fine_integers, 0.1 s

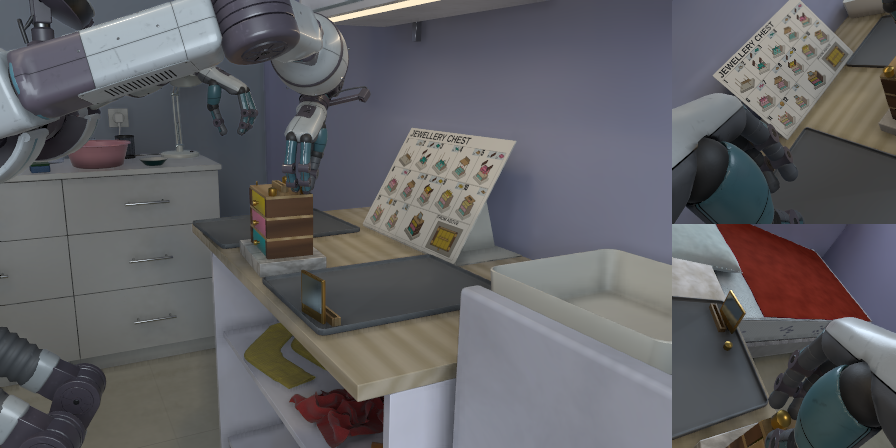R 652 20 185, -5 -1 -100, -52 -85 4, 20, tips 22 38 153, 34 78 155, 9 78 154. L 501 412 270, 5 -1 -100, -97 23 -5, 28, tips 22 -34 153, 34 -83 155, 9 -82 154. Base. Camera 529 -1208 388, 15 96 -23, 99 -15 0
65236,1962,18468,30008,-8472,-780,2005,2155,3764,15310,3409,7797,15470,909,7821,15398,50071,41183,27026,-19265,24365,-657,2826,2156,-3370,15284,3407,-8261,15500,868,-8210,15450,0,0,0

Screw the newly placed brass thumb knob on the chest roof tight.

65235,1964,18369,29955,-8669,-782,1092,2151,4168,15310,3410,7226,15471,909,7435,15398,50060,41188,27030,-19265,24364,-659,2841,2169,-3354,15287,3405,-8268,15498,865,-8203,15447,3,-8,0
